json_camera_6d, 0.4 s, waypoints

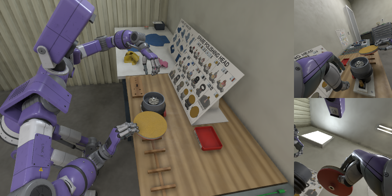R -53 131 717, 90 -28 34, 1 -76 -65, 14, tips 16 32 123, 21 61 125, 4 61 125, -12 60 122. L 17 -144 951, 4 96 27, -69 -17 70, 38, tips 15 -21 124, 21 -73 125, 4 -73 125, -12 -74 122. Base. Camera 703, 3 -76 -65
{"right": {"position": [-0.053, 0.131, 0.717], "rotation": [-0.441, -0.583, 0.682, 0.012, -0.764, -0.645], "gripper": 0.014, "thumb": [0.016, 0.032, 0.123], "index": [0.021, 0.061, 0.125], "middle": [0.004, 0.061, 0.125], "ring": [-0.012, 0.060, 0.122]}, "left": {"position": [0.017, -0.144, 0.951], "rotation": [-0.721, 0.218, -0.657, -0.691, -0.171, 0.702], "gripper": 0.038, "thumb": [0.015, -0.021, 0.124], "index": [0.021, -0.073, 0.125], "middle": [0.004, -0.073, 0.125], "ring": [-0.012, -0.074, 0.122]}, "base": [0.000, 0.000, 0.000]}

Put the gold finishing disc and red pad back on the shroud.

{"right": {"position": [-0.042, 0.060, 0.734], "rotation": [-0.528, -0.540, 0.656, -0.024, -0.762, -0.647], "gripper": 0.000, "thumb": [0.014, 0.055, 0.114], "index": [0.020, 0.046, 0.120], "middle": [0.004, 0.055, 0.122], "ring": [-0.012, 0.055, 0.120]}, "left": {"position": [0.017, -0.144, 0.951], "rotation": [-0.721, 0.218, -0.657, -0.691, -0.171, 0.702], "gripper": 0.037, "thumb": [0.015, -0.021, 0.124], "index": [0.021, -0.073, 0.125], "middle": [0.004, -0.073, 0.125], "ring": [-0.012, -0.074, 0.122]}, "base": [0.000, 0.000, 0.000]}
